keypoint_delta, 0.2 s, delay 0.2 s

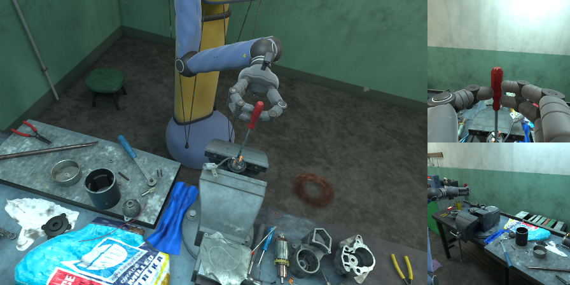R 157 427 451, -18 12 -98, -98 0 18, 11, tips 0 -20 158, 15 13 157, -15 13 159. Camera 861, 10 76 64, 99 -13 0

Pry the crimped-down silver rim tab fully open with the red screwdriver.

R494497480490511504511511500t500519490i500486495m500486493
